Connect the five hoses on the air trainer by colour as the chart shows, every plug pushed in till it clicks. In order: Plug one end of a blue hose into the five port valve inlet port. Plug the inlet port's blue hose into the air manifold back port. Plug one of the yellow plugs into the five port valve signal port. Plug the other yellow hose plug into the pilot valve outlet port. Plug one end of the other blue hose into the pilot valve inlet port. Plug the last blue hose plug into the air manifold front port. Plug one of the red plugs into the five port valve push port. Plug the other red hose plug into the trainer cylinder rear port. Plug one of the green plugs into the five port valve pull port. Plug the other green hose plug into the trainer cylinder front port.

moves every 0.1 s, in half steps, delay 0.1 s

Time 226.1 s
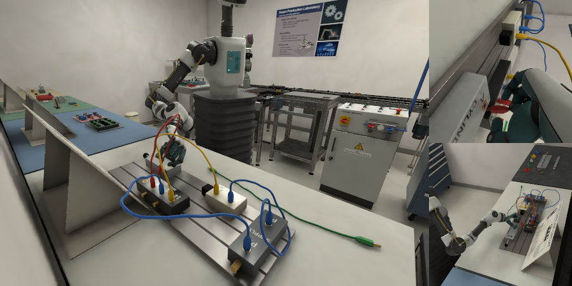C522 R460577394446560440575500433017t517525606i517570607m507544574r490540566l478539559e430548507

R502500490496500505500
R501498494
R502498496
hold
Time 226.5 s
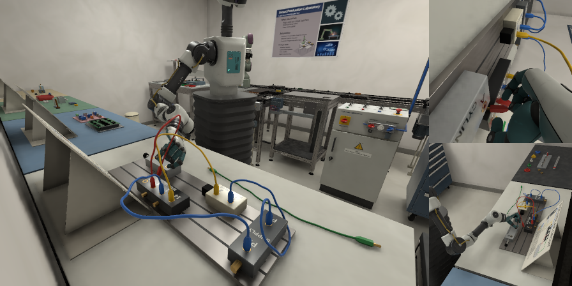C522 R460577392445557439575501433017t517525606i517570607m507544574r490540566l478539559e432549507

hold
hold
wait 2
R501498503
hold
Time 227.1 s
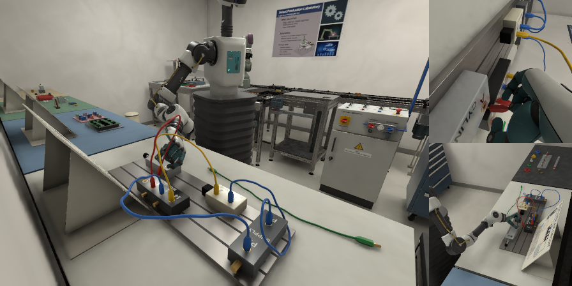C522 R460577392445558439575500433017t517525606i517570607m507544574r490540566l478539559e432549507

hold
hold
hold
R503498495498500508500
R502500490498500514500
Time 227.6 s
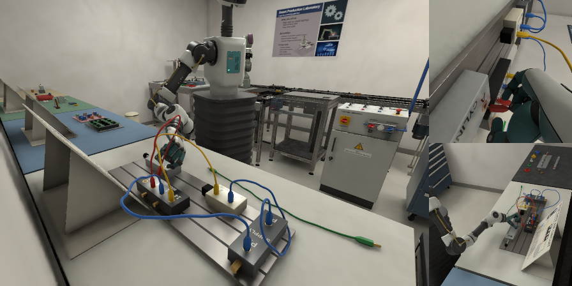C522 R460577392445557439575501433017t517525606i517570607m507544574r490540566l478539559e433550507

R501500483498500519500
R500500480498500519500
R497500479499500517500
R496500480498500514500
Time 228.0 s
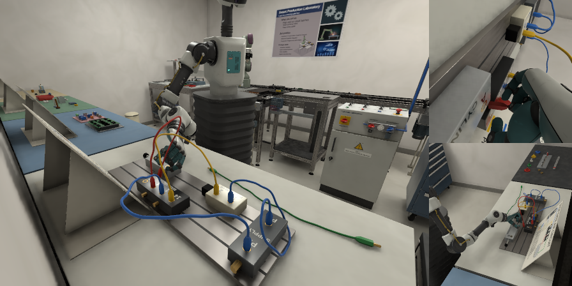C522 R459578389439549438574509433017t517525606i517570607m507544574r490540566l478539559e439554505

R494500484499500511500
R493498486498500508500
R493496490
R496498494i499500501
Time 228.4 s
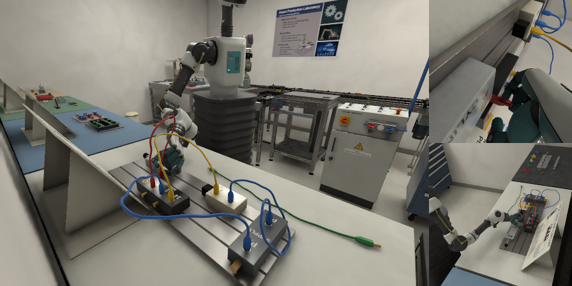C522 R458578385435544438573514433017t517525606i518569607m507544574r490540566l478539559e442555503

R497500497i499501502
hold
Ri499502502
Ri499503502
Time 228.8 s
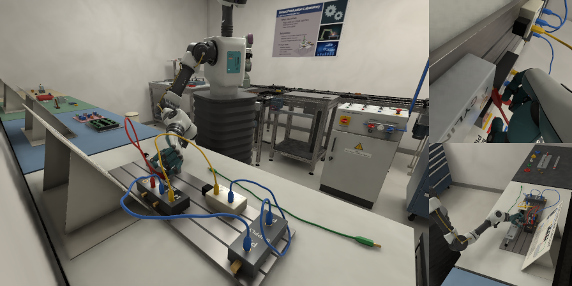C522 R457577385435544438573513433016t517525606i517568607m507544574r490540566l478539559e442554503

R500500500
Ri499503502
Ri499504502
hold
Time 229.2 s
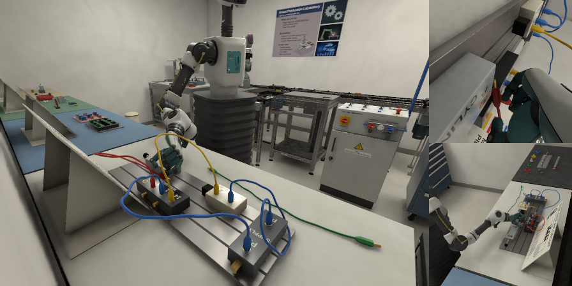C522 R457577385435544438573513433017t517525606i517568607m507544574r490540566l478539559e441554503

hold
hold
Ri499503502
hold
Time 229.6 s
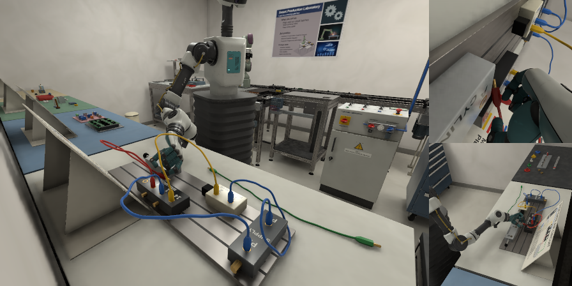C522 R457577385436544438573513433017t517525606i517570608m507544574r490540566l478539559e441554503

hold
hold
Ri501498499
hold
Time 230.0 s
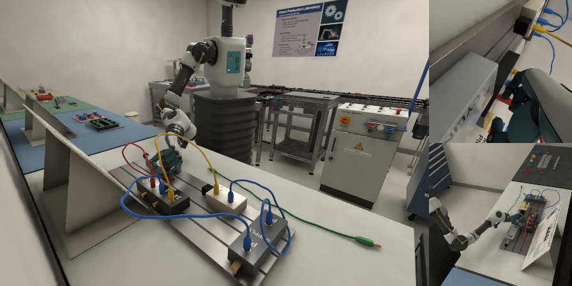C522 R457578385435544438573514433018t517524606i516572609m507544574r490540566l478539559e441554503

hold
Ri500499499
hold
hold
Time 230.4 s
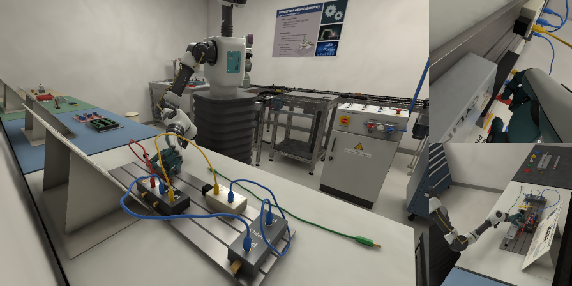C522 R457578385435544438573514433017t517524606i517570608m507544574r490540566l478539559e442555503

hold
hold
hold
R502484510501508494500t500503500i500497500
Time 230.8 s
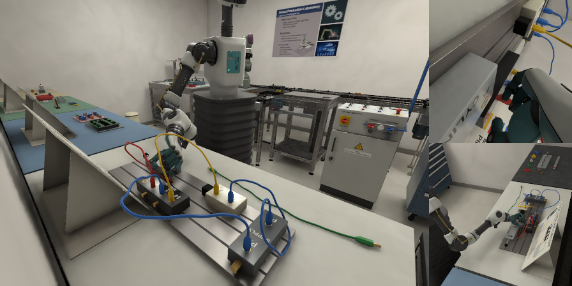C522 R457578385435544438573514433017t517524606i517570608m507544574r490540566l478539559e442555503

R503470517504518486500t500505498i501495498m500500499r500500499
R500466524507526481500t500503500i500497500m500500501r500500501
R495470524507530479500t500506498i501494498m500500499r500500499l500500499
R491478524506532477500t500499501i500501501m500500501r500500501l501500500
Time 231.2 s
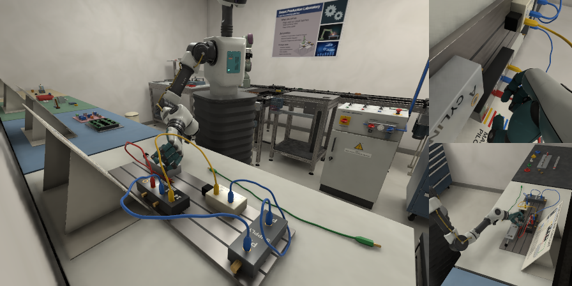C522 R457574388433552448565509425011t517528606i518566607m507544574r490540566l478539559e440553502

R489484524506532477500t501503499i501496499m500500499r500500499l501500499
R485490522506532478500t500497501i499503501m500500501r500500501l500500501
R484494521503532479500
R482500520504532478500
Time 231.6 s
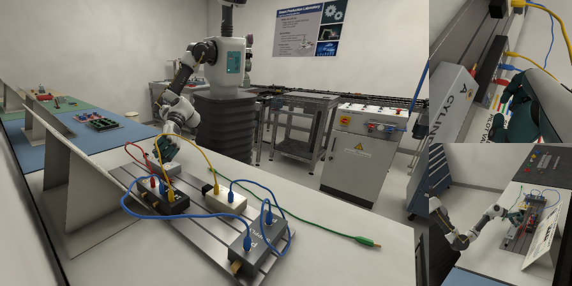C522 R454572394433565465548503412010t518529606i518564607m507544574r490540566l479539559e439552501

R480506519504530478500
R477508516506530477500
R475510515506530477500
R474510514505530476500
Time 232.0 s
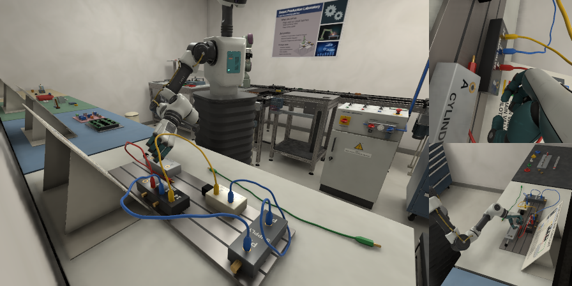C522 R449574398439577481529499404012t517528606i517566607m507544574r490540566l478539560e435548499

R474514514505528476500
R477514511505526476500
R481512509505522480500
R489506506503512488500
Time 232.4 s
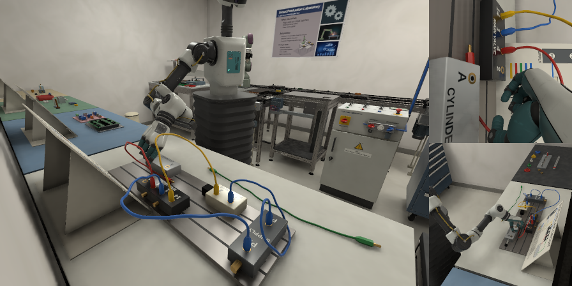C522 R444577400450586494510499401012t517528606i517566607m507544574r490540566l478539560e428542498

hold
hold
R504496500500500500500
hold
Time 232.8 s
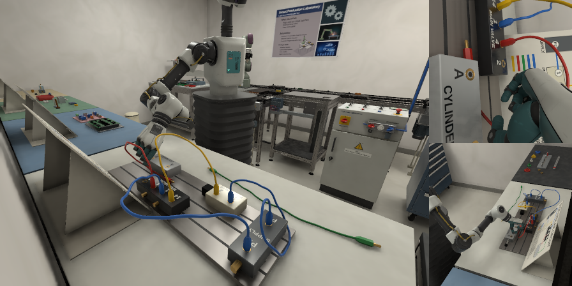C522 R443578401453588496507499400012t517528606i517566607m507544574r490540566l478539560e427541498

R502498501
R497496505501498507500
R493494510503496517500
R486494516506496525500
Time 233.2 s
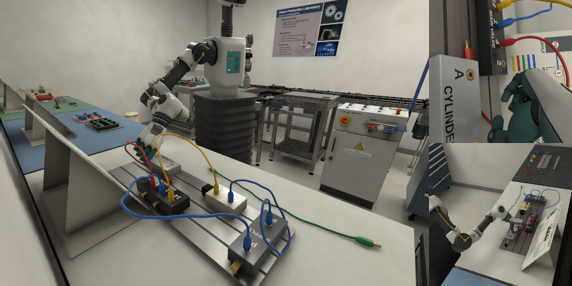C522 R443578401450587497507500400012t517528606i517566607m507544574r490540566l478539560e428542498

R483494518508494530500
R476502513507494532500
R472512509504496528500
R468520503503498521500
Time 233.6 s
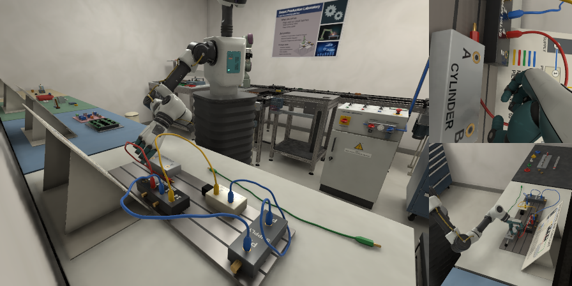C522 R438578404434575498510507401013t517528606i517566607m507544574r490540566l478539560e431546500

R469522501
R477518498500500504500
R489508499
hold
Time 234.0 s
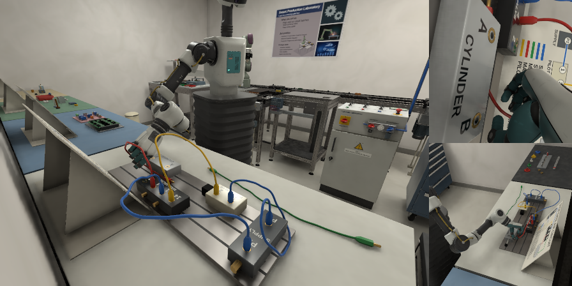C522 R432582404429571499510509401013t517528606i517566607m507544574r490540566l478539560e431546502

hold
hold
hold
Rt500505500i500496500
hold
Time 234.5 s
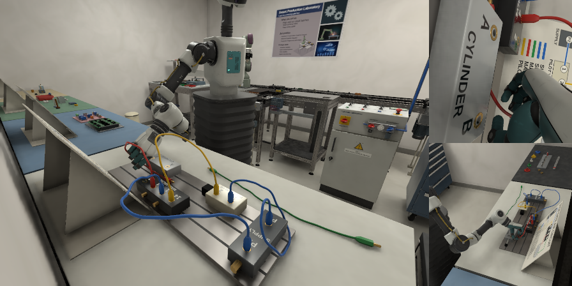C522 R432582404429571499510508401012t517528606i517566607m507544574r490540566l478539560e431546502

Ri500495500
Ri500495500
Rt500501500i500495500
Rt500502500i500495500
